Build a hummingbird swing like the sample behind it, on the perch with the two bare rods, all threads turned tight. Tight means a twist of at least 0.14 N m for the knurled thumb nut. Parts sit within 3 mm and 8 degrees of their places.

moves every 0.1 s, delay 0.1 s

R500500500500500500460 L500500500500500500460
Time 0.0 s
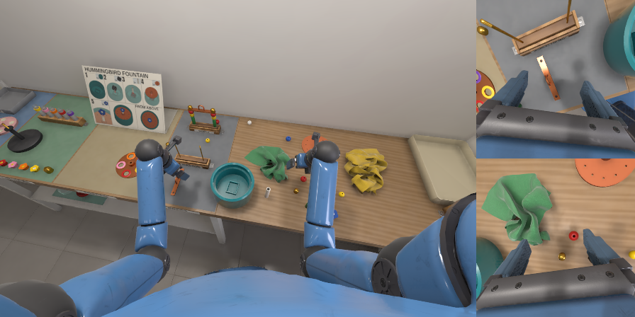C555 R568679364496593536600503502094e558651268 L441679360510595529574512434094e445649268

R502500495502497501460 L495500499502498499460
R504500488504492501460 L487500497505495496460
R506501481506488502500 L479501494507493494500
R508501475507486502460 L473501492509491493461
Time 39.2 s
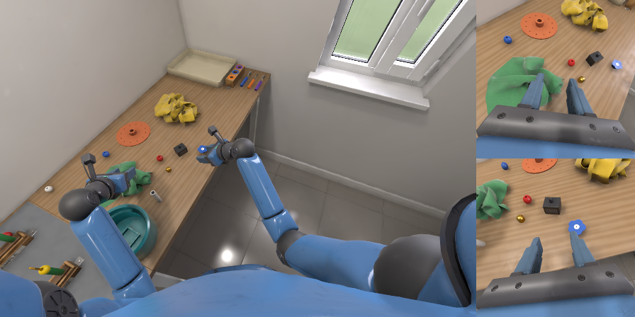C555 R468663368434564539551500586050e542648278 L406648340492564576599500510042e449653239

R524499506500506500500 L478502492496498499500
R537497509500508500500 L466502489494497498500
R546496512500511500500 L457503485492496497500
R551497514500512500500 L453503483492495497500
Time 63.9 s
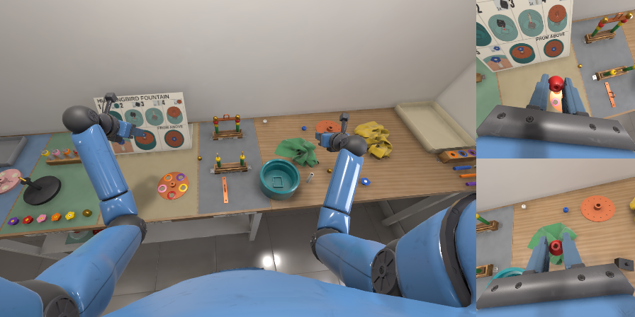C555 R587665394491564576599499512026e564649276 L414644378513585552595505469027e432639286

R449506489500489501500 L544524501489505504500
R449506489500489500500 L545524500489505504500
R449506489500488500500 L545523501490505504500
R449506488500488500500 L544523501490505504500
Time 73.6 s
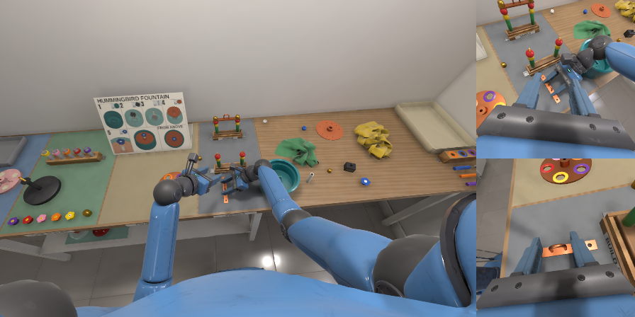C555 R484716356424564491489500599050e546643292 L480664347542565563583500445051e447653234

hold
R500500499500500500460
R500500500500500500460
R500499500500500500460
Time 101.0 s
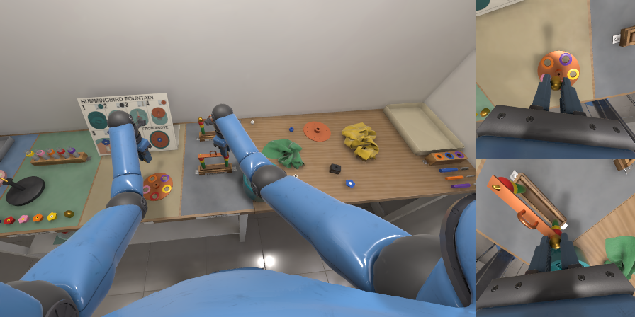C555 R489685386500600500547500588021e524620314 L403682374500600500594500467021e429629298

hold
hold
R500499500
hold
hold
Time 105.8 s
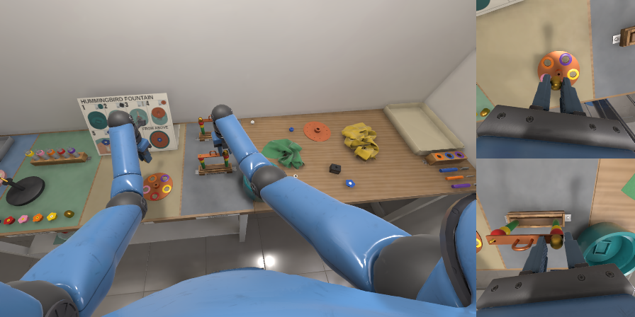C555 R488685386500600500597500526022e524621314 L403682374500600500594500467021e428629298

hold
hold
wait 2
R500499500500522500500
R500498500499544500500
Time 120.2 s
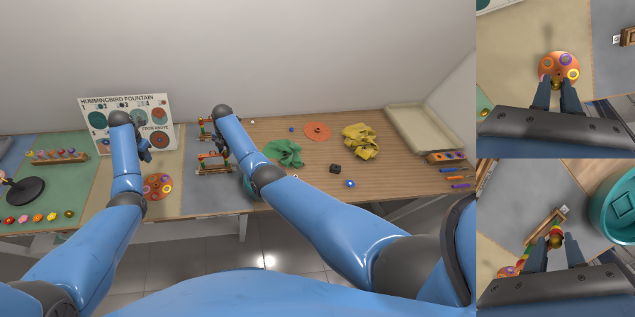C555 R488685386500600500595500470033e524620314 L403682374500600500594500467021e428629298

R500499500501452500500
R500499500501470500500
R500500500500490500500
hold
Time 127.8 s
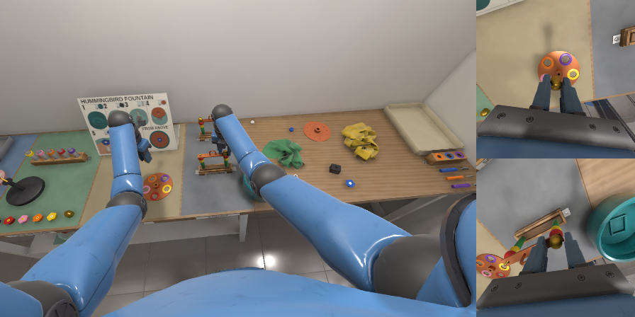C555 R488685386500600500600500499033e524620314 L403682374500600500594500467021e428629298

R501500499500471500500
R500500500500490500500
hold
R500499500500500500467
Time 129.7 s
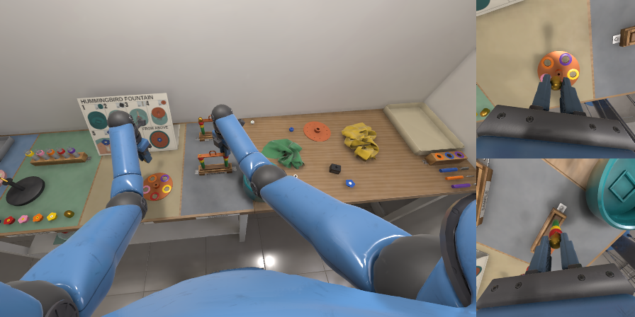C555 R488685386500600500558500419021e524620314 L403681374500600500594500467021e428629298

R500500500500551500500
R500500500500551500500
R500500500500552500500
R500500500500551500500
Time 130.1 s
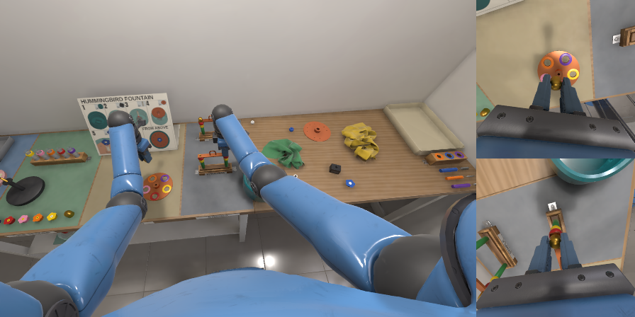C555 R488685386500600500484500401021e524620315 L403681374500600500594500467021e428629298

R500500500500551500500
R500500500500552500500
R500500500500551500500
R500500499500551500500
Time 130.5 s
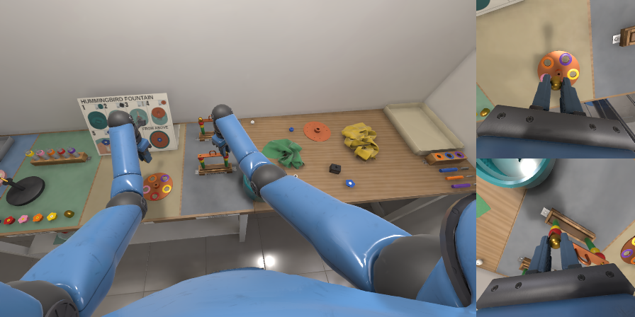C555 R488685386500600500419500442021e524620315 L403681374500600500594500467021e428629298

R500500499500551500500
R500500500500552500500
R500500500500552500500
R500500500500551500500
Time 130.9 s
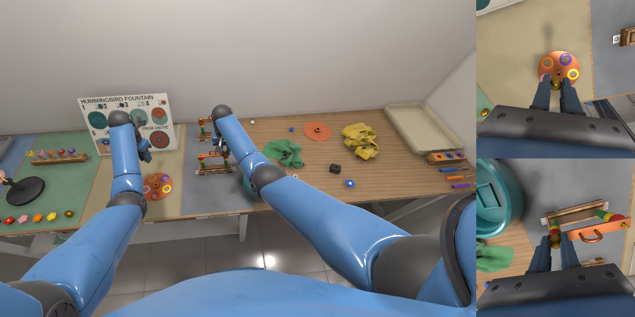C555 R488685386500600500401500517021e524620315 L403681374500600500594500467021e428629298

R500500500500551500500
R500500500500551500500
R500500500500551500500
R500500499500551500500
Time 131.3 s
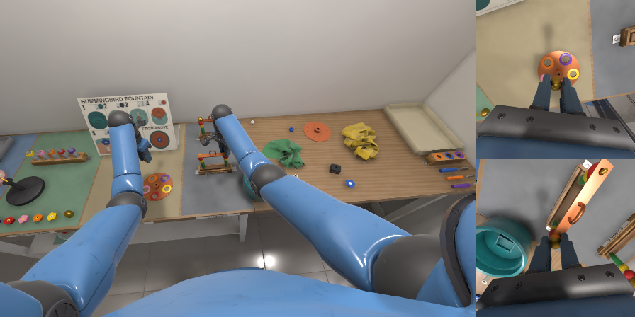C555 R488685386500600500441500581021e524620315 L403681374500600500594500467021e428629298

R500500499500551500500
R500500500500552500500
R500500500500552500500
R500500499500551500500
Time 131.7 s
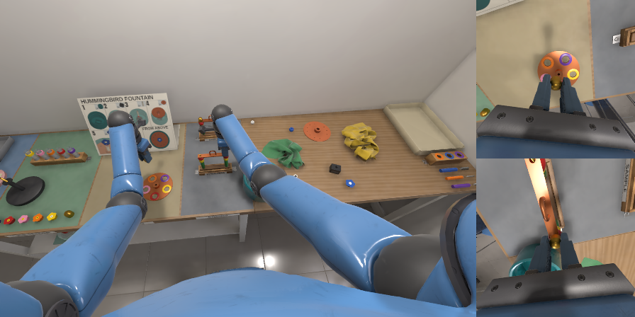C555 R488685386500600500516500599021e524620315 L403681374500600500594500467021e428629298

R500500499500551500500
R500500500500548500512
R500500500500530500500
hold
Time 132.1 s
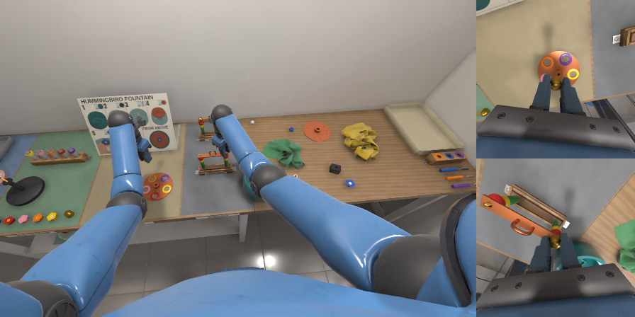C555 R488685386500600500577500564021e524620315 L403681374500600500594500467021e428629298

hold
R500500500500500500500
hold
R501499500500496501500
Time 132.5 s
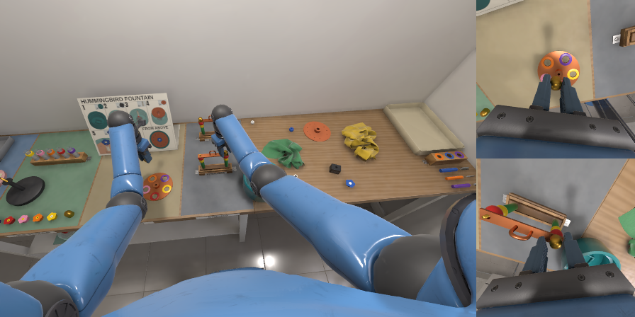C555 R488685386500600500579500561033e524620315 L403682374500600500594500467021e428629298

R501499499500477501500
R500499499500457500500
R500499500501448500500
R500500500501447500500
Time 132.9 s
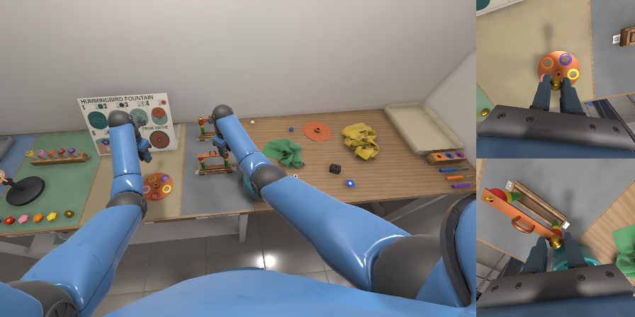C555 R488685386500600500545500589033e524620314 L403681374500600500594500467021e428629298

R500500499500446500500
R500499500500446500500
R500499500500446500500
R500500500500447500500
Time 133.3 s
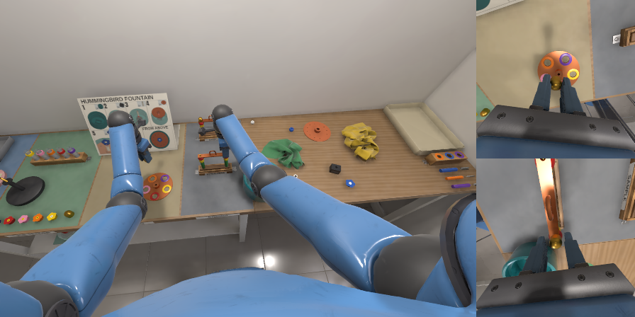C555 R488685386500600500465500594033e524620314 L403682374500600500594500467021e428629298

R500500500500447500500
R500500499500446500500
R500499499501446500500
R500499500501446500500
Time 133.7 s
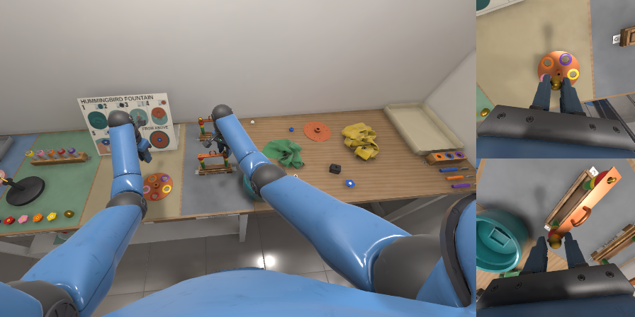C555 R488685386500600500408500539033e524620314 L403682374500600500594500467021e428629298

R501500500500446500500
R501500500500446500500
R500500499500447500500
R500499499500447500500
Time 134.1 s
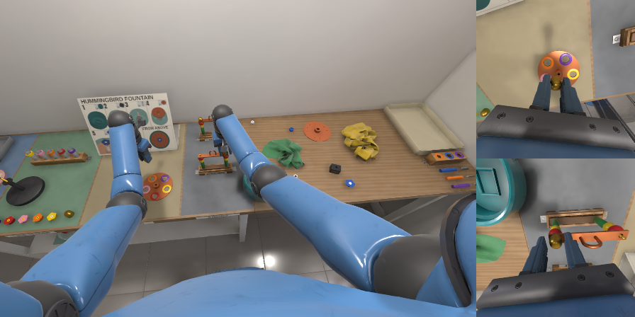C555 R489685386500600500409500459033e524620314 L403681374500600500594500467021e428629298

R500499500500446500500
R500500500500450500500
R500500500500469500500
hold
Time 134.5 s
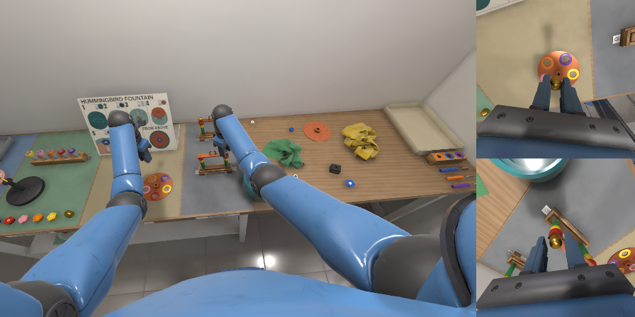C555 R488685386500600499461499408033e524620315 L403682374500600500594500467021e428629298

hold
R500499499501500500467
hold
R500500499500500500500
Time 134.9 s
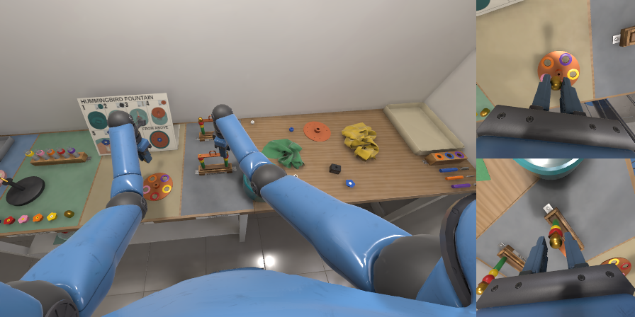C555 R488685386500600500465500406033e524621314 L403682374500600500594500467021e428629298

hold
hold
hold
R500499500500503500500
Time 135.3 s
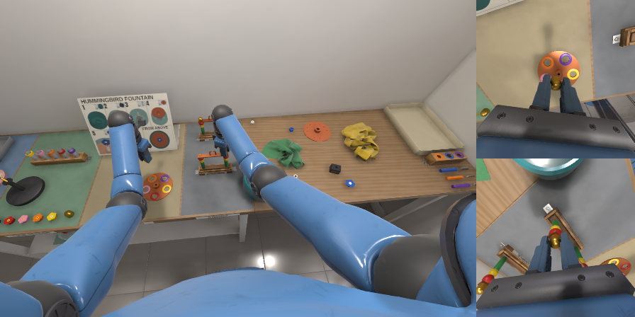C555 R488685386500600500465500406021e524620314 L403681374500600500594500467021e428629298

R500499500500520500500
R500500500500539500500
R500500500500547500500
R500499500500544500500
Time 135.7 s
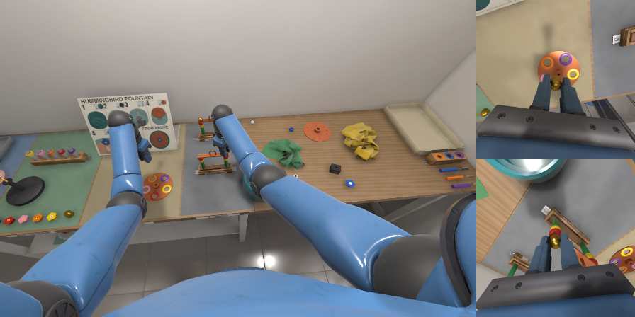C555 R488685386500600500432500427021e524620315 L403681374500600500594500467021e428629298

R500499500500527500500
R500499500500510500500
hold
hold
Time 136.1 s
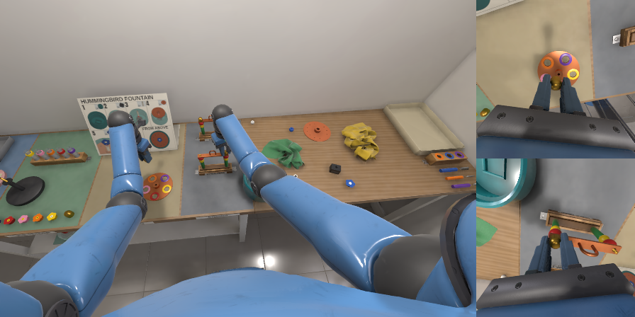C555 R488685386500600500411499454021e524620315 L403682374500600500594500467021e428629298

R501499499500507500500
R501499499500514500500
R501499500501516499500
R500499500500517499500
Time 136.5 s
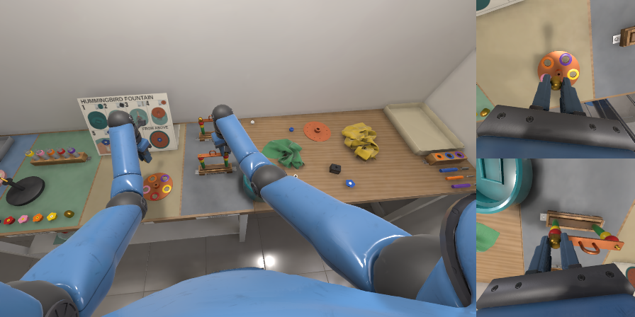C555 R489685386500600500406500466021e524620314 L403682374500600500594500467021e428629298

R500499499500518500500
R500500499500518500500
R500500499500517500500
R500499500500517500500
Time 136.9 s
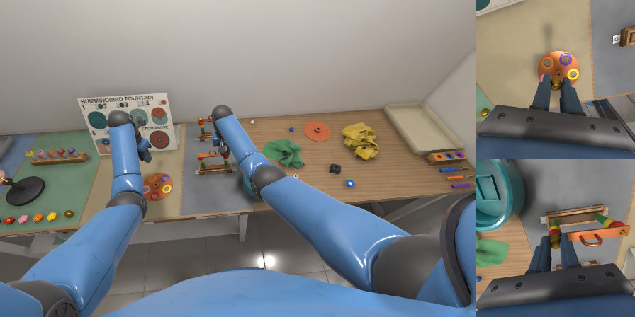C555 R488685386500600500400500492021e524620314 L403682374500600500594500467021e428629298

R500499500500517500500
R500499500500518500500
R500499499500518500500
R500499499500517500500
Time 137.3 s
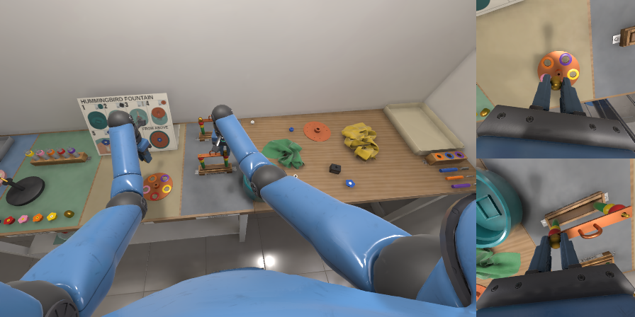C555 R489685386500600500402500519021e524620314 L403682374500600500594500467021e428629298

R500499499500517500500
R500499500500517500500
R500499500500513500500
R500499500500508500500
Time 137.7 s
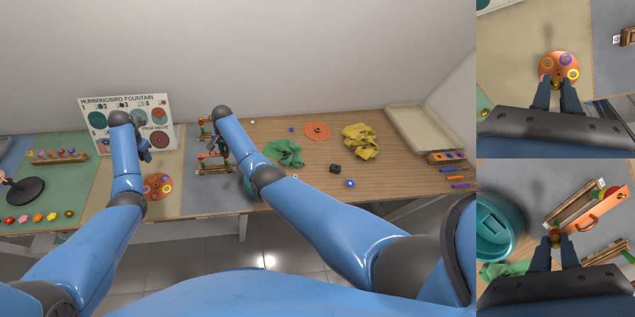C555 R488685386500600500409500542021e524620314 L403681374500600500594500467021e428629298

R500499500500506500500
R500499499500506500500
R500499499500507500500
R500499499500508500500
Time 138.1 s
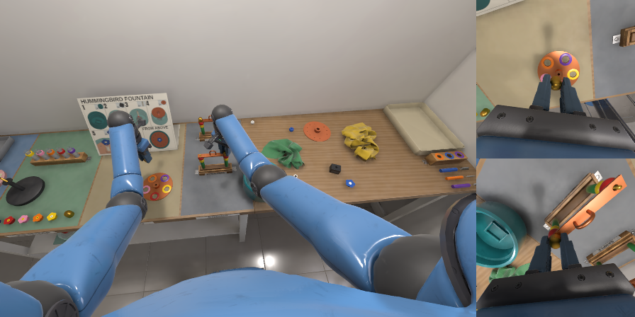C555 R489685386500600500414500550021e524620314 L403682374500600500594500467021e428629298

R500499500500511500500
R500499500500515500500
R500499500500513500500
R500499499500509500500
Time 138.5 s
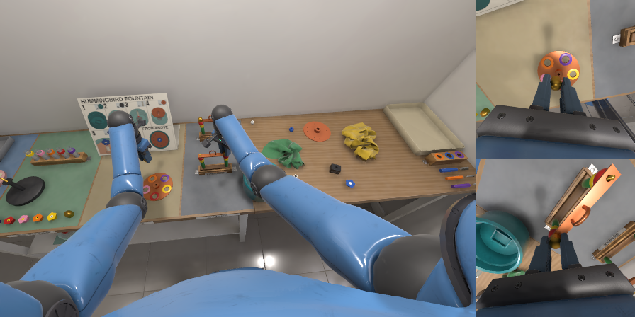C555 R488685386500600500423500564021e524620314 L403681374500600500594500467021e428629298

R500499499500507501500
R500499500500507501500
R500499500500498499500
hold
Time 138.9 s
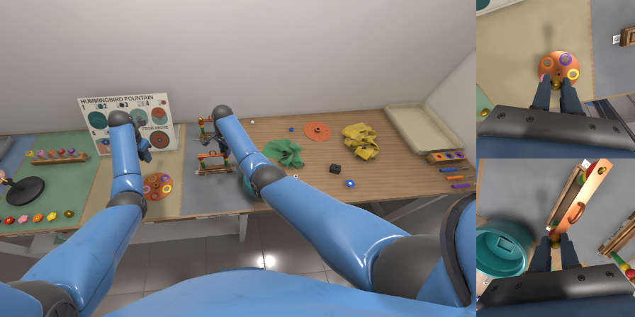C555 R489685386500600500429500570021e524620314 L403682374500600500594500467021e428629298

R500500499
hold
hold
R500500499500522500500
R500500499500545500500
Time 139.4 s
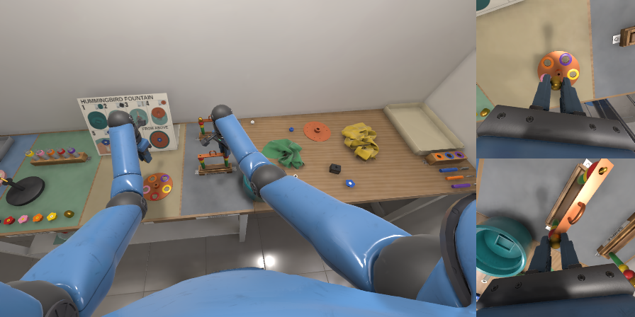C555 R488685386501600500430500571021e524620314 L403682374500600500594500467021e428629298

R500499500500554500500
R500499500500555500500
R500499500501555500500
R500499500501552500500
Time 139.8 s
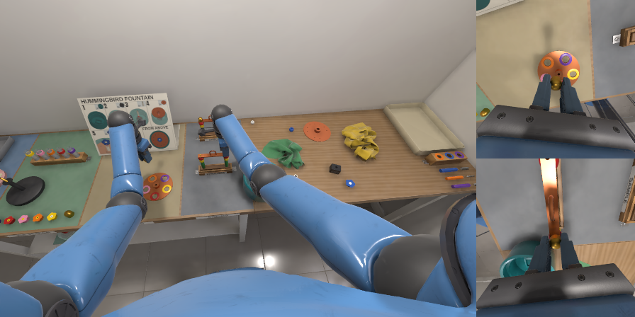C555 R489685386501600500502500600022e524620315 L403682374500600500594500467021e428629298

R500499499500532500500
R501499499500512500500
hold
hold
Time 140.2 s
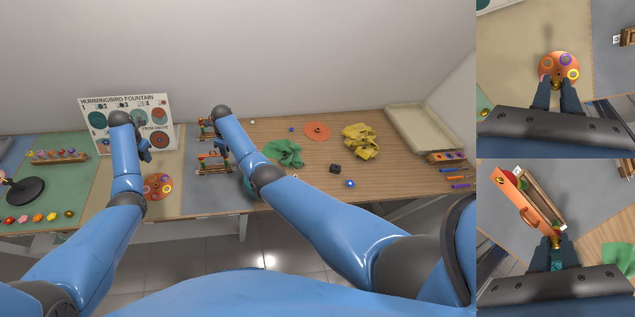C555 R488685386501600500539500592021e524620314 L403682374500600500594500467021e428629298

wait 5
R501499500500500500512
hold
hold
hold
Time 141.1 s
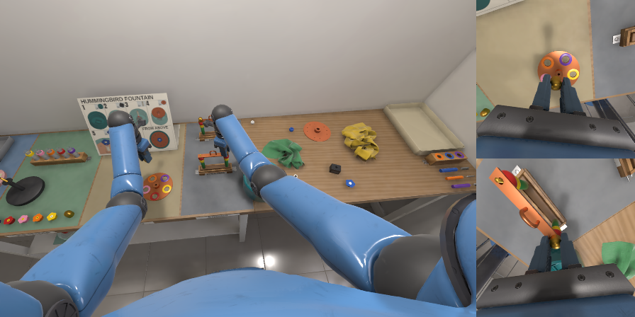C555 R489685386501600500539500592032e524620314 L403682374500600500594500467021e428629298

hold
hold
R500494499 L505499500500502500500
R500483499 L515497501500505500500
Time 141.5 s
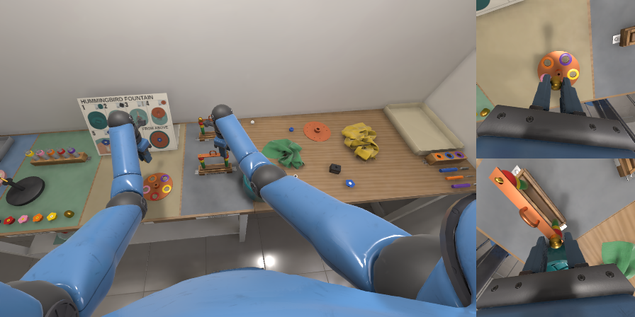C555 R489684386501600500539500592033e524620314 L404681374500600500594500466021e429630298

R501473496501500502500 L527496502500508500500
R504465490503501506500 L539495503500511500500
R507465482505501511500 L547493504500513500500
R509469475506500515500 L550492504500514500500
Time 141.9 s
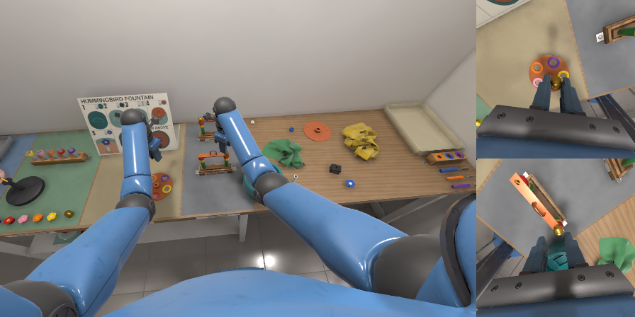C555 R490670382491600505540499591033e529628308 L419679376500600500587500451021e436631298

R510473471506500516500 L551493504500515500500
R509474471507500517500 L550493505500515500500
R508473471507500517500 L548493505499514499500
R509473471507500517500 L547493505500513499500
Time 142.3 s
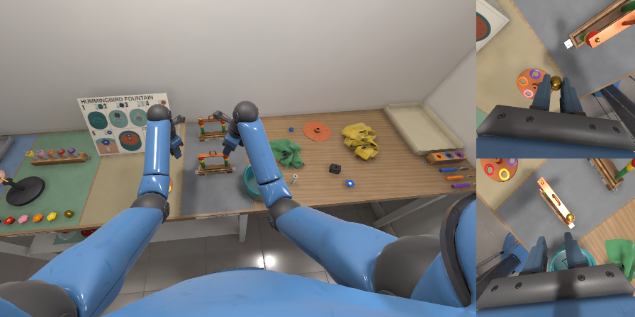C555 R494658369467593516541499591033e539641294 L441676378500600500574500433021e445631299

R509473471507500517500 L540495504500512500500
R509472470507500518500 L530496503500509500500
R509471470507500518500 L518497501500506499500
R509471471507500517500 L507498500
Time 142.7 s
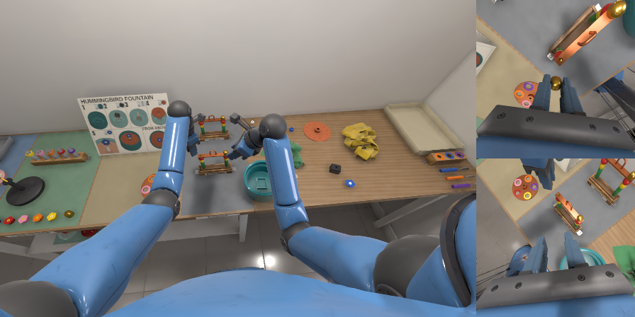C555 R498646357444579526541499591033e547648280 L455675379500600500564500423021e451630301

R508474474506500515500
R506479479505500513500
R504486486504499509500
hold
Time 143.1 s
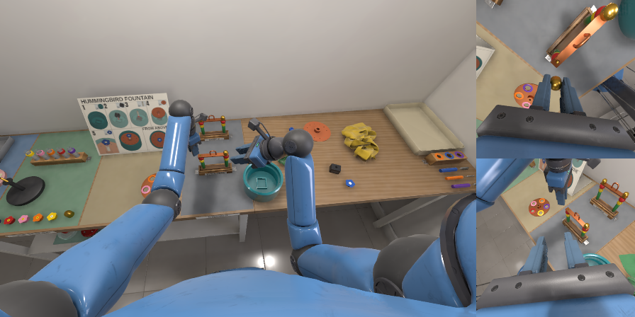C555 R501636347430565532541500591033e552651270 L455675380501600500564500423021e451630301

R500499500500500501500
hold
R500500500
hold
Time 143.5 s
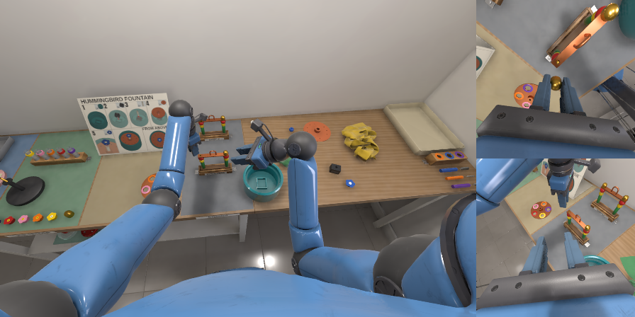C555 R501636347430564532541500591033e552651269 L455675379500600500564500423021e451630301

hold
R500500499
hold
L500500500
R499500500
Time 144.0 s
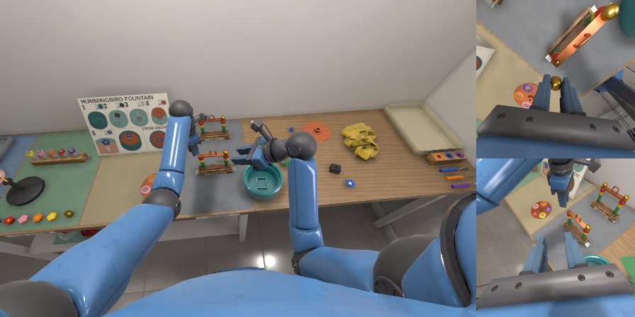C555 R501636347430564532541500591033e552651269 L455675379500600500564500423021e451630301

hold
R500500500 L501500500
L505504503
L509509507
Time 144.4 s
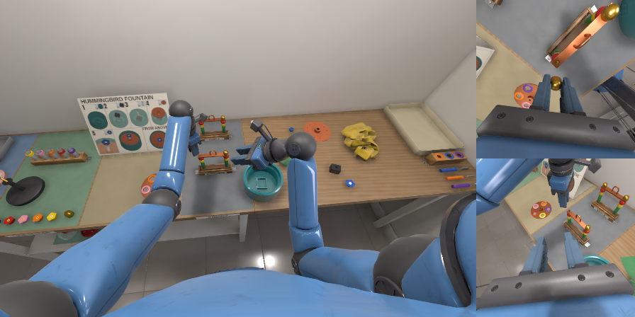C555 R501636347430564532541500591033e552651269 L456676380501600500564499423021e452630301

L510511509
L509510508
L506509505
L503509501
